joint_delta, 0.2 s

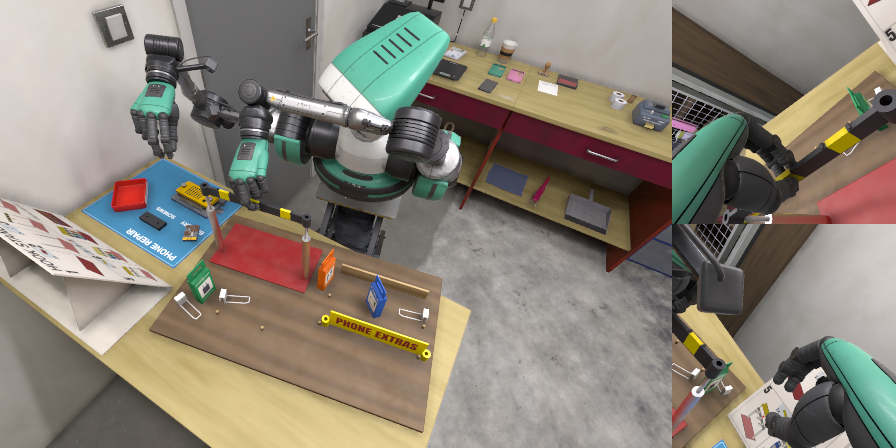R joints 152 102 -85 118 106 -85 4, 381 -386 321, 33 11 -94, 89 31 34, 30, tips 14 25 124, 24 69 125, 6 70 125, -10 40 66, -22 39 59. L joints 147 -15 -91 75 93 -101 83, 408 -176 260, 8 22 -97, -99 -4 -9, 1, tips 15 -37 124, 23 -52 125, 6 -54 125, -10 -43 56, -22 -42 51. Torso joints 185. Base. Camera 869 113 808, -64 -14 -75, -30 95 8

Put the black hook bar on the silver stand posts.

R500500500500500500500499t500500500i500499500m500500499r500500500l500500500 L496499497505498502507499t502486495i498508497m500505497r500500500l501500501 B500500500
